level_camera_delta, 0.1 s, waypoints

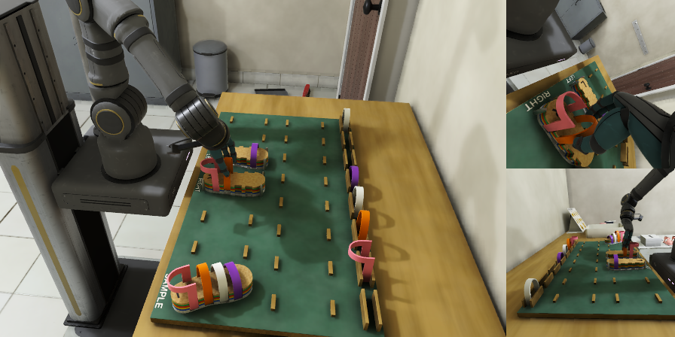R -53 564 747, 25 97 -2, 11 -1 99, 38, tips 13 13 105, 17 64 106, 3 64 105. Base. Camera 650, 1 61 79, 100 -1 0

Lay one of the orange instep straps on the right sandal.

R500508500500500500498t500502500i500498500m500500500 B500500500
